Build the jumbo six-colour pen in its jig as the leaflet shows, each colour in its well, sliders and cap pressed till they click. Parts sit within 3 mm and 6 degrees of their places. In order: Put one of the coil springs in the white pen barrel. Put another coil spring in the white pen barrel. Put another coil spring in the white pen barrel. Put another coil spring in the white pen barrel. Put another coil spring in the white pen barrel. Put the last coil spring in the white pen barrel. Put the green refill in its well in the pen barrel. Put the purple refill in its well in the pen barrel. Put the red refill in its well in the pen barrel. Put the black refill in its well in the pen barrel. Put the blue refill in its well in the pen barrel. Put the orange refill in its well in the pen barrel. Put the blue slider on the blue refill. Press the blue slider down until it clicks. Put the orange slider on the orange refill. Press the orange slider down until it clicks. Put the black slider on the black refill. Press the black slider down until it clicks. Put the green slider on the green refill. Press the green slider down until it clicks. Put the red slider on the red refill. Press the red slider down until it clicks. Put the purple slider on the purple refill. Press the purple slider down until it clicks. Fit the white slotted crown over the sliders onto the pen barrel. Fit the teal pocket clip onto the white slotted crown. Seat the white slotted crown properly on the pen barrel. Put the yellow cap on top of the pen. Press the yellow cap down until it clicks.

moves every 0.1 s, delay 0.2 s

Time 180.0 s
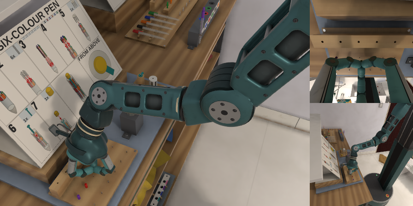C547 R463681356500600499580500560002t500491636i508505637m493504637e535602344

R532469533497498499500
R532469534496498499500
R532470535496499498500
R531472535497499498500
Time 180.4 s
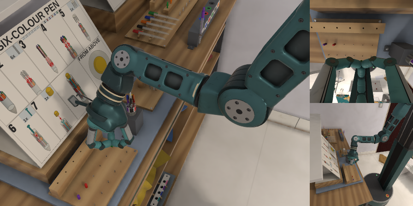C547 R477667371500600494579504562002t500491636i508505637m493504637e544604347

R527476536497498499500
R522480535497498499500
R514486528497499498500
R507492518
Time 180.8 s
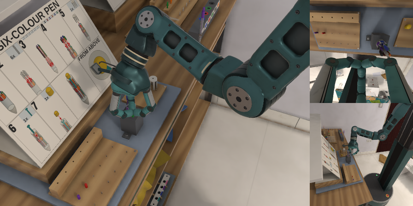C547 R489655386501599489577506563002t500491636i508505637m493504637e545603355

R502496509
hold
hold
hold
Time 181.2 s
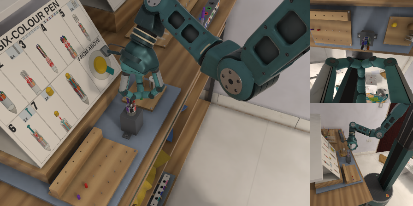C547 R492652392503599487577506563002t500491636i508505637m493504637e544601359

R500500500
hold
hold
R497500503499500500500
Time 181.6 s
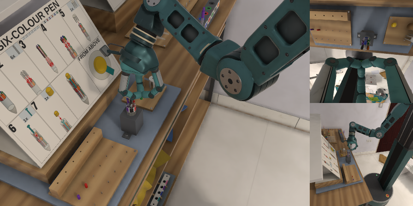C547 R492652392503599487577506563002t500491636i508505637m493504637e544601359

R494500507499501500500
R489499513498502500500
R486500517498503501500
R486503516498503501500
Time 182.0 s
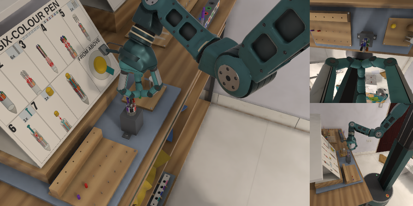C547 R491652394503599486578507563002t500491636i508505637m493504637e542600361

R488506511498502500500
R492508505
R496508501500501500500
R499506499
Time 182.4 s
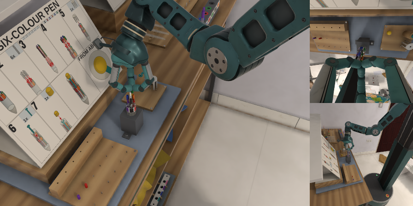C547 R484654400502598482580509559002t500491636i508505637m493504637e537595368

R500504500
R500504500
R500504501
hold
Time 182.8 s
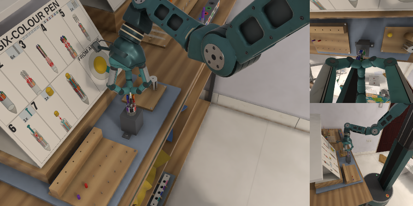C547 R484656400502598482580509559002t500491636i508505637m493504637e536595368

hold
hold
hold
Rt500502499i496498497m504498497
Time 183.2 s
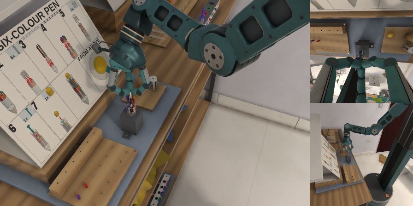C547 R484657400502598482580509559002t500491636i508505637m493504637e536595368

Rt500501500i499500500m501500500
Rt500499500i501500500m499500500
Rt500498500i502501500m498501500
Rt500497500i503501500m497501500
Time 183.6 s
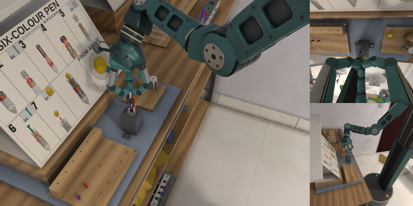C547 R484657400502598482580509559002t500491637i508505637m492504637e536595368

Rt500496500i503502500m497502500
Rt500492500i507504500m492504500
Rt500487501i511506500m488507500
Ri510506500
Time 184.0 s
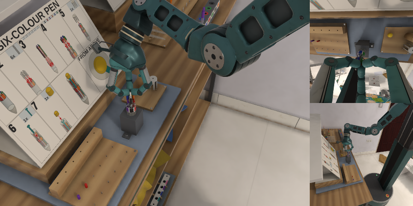C547 R484657400502598482580509559007t500488637i511506637m490506637e536595368

Rt500493500m493504500
hold
Rt500499499
hold
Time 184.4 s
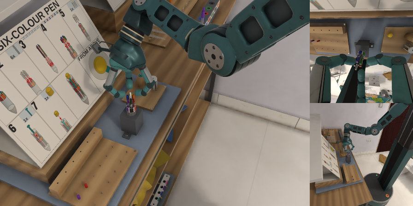C547 R484657400502598482580509559032t500476637i521512637m479512637e536595368

hold
R500499498
R500497495
R501497490504499501500
R501499487510498501500
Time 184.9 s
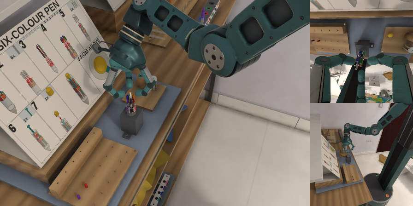C547 R484657400502598482580509559034t500475636i522513637m478513637e536595368

R502500486512497501500
R502500488511498501500
R501502493507499501500
R500505497
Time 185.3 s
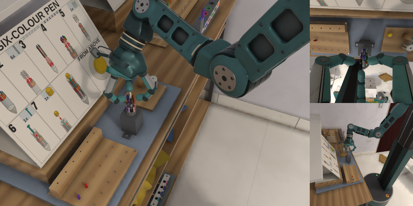C547 R484656394500600498578501562034t500475636i522513637m478513637e542601357

R500508500
R501511500
R502513500
R502514499
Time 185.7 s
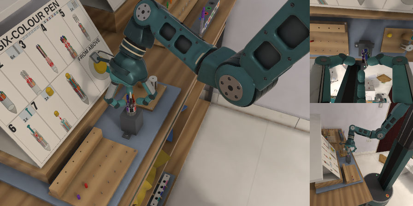C547 R484658394499600500578500563032t500475636i520511634m478513637e543602356

R502513498i505503506
Ri506504509
Ri507504510
Ri509505512
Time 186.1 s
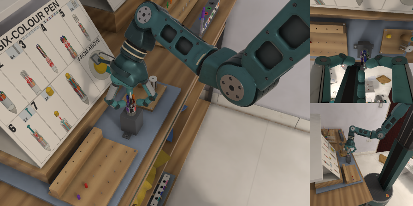C547 R484660395498600502578500563031t500475636i518510629m478513637e543602356

Ri510506513
Ri511507514
Ri513507514
R502513496i514508515
Ri514508514
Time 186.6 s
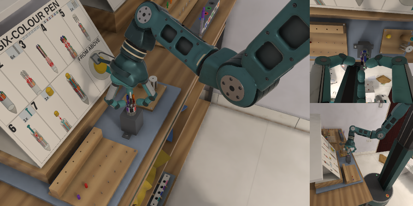C547 R484659395498600502578500563031t500475636i518510631m478513637e543602356

Ri514508514
Ri514508513
Ri514508513
Ri514508513
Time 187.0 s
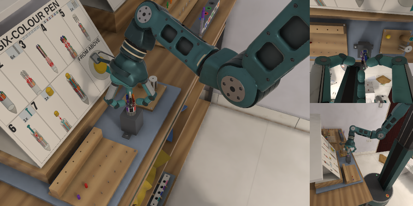C547 R484659394498600503578500563032t500475636i519511633m478513637e543602355

R503514497i514508513
R503509497i514508513
R502503497
R501496497i513508511
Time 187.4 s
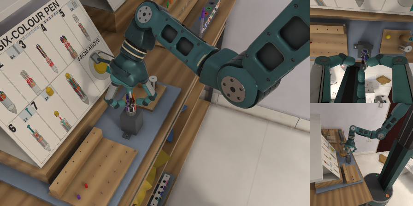C547 R484659394498600503578500563033t500475636i520512634m478513637e543602355

R498491497t500504500i503502503m504498499
R491491495t500510500i506504501m509495499
R483493491t500501500i500500499m502499499
R478504479t500502498i496498496m504498497
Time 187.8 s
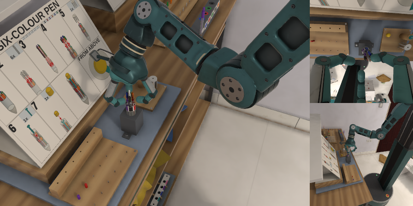C547 R484655393500600501578500563037t500477636i529517643m480512637e542602356

R476516468500501500500t500501500i499499496m502499500
R476525461t500502500i494497494m503498500
R478528458500501500500t500502501i493496497m503498502
R480529458t500502500i492495498
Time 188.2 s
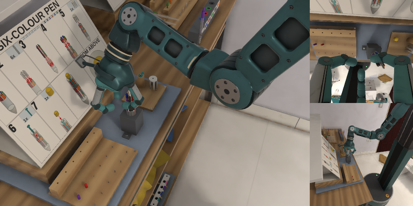C547 R476657385500600500578500562030t500480635i527516640m484509635e539602353

R480529458500501501500t500503500i490494499
R480529458t500503500i490494500m501499500
R480528458500501501500t500503500i496497500
R481526461i496498500
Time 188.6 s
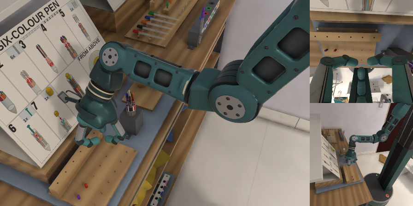C547 R467670367501600500579499561020t500483636i520511637m487508637e538603346

R484522467500501501500t500501499i498499498m503498498
R489515477t500499500i499500500m501500500
R494509487t500500501i499499500
R497504495499500500500t500500501
